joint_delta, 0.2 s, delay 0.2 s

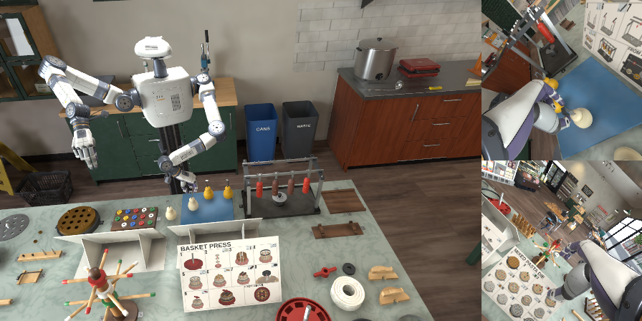R joints 11 131 -14 121 86 -26 50, 499 -418 531, 26 -2 -97, 96 -8 26, 78, tips 15 0 125, 24 93 126, 7 93 126, -10 40 66, -21 39 60. L joints 65 -4 -102 78 -127 111 -24, 455 -35 147, 0 0 -100, -35 -94 0, 13, tips 15 -27 124, 15 -67 126, 6 -43 75, -10 -40 66, -21 -39 60. Torso joints 889. Base. Camera 1631 -268 1274, -71 33 -62, 44 90 -3

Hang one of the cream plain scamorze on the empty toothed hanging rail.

R500500500500500500500501t500500500i500500500r500500500l500500500 L500500500500500500500490t500494500i500508500m500500500r500500500l500500500 B500500500
